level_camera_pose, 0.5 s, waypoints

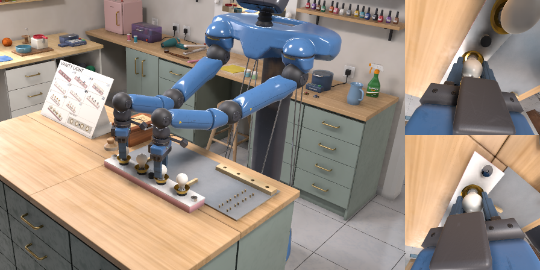R -286 916 1751, 0 100 0, 0 0 100, 43. L -122 916 1606, -1 100 0, 32 0 95, 43. Base. Camera 999, 2 43 90, 100 -4 0
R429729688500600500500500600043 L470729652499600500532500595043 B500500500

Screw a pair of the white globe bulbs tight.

R429729688500600501593500538035 L470729652501600500600499506037
